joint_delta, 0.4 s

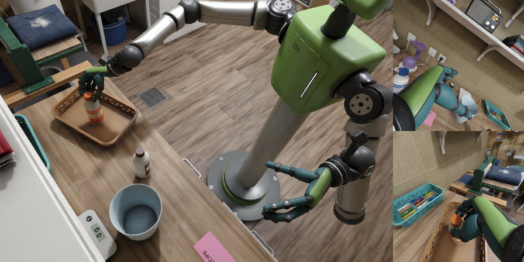R joints 80 39 -83 72 -142 59 -62, 788 -294 159, 53 33 -78, 52 -86 0, 39, tips 15 19 125, 21 73 126, 4 73 126, -12 67 122, -28 69 110. L joints 18 38 20 141 36 -78 93, 494 316 378, 76 -60 -27, -64 -76 -13, 96, tips 15 12 123, 21 -106 124, 4 -106 125, -13 -107 122, -28 -104 102. Camera 785 410 913, -32 -45 -83, -89 45 10

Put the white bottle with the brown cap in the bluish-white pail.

R506514503520505509499510t500496500i500505500m500506500r500511500l501512500 L520502459498476484513496t500492501i500508501m500508500r500509500l500506503
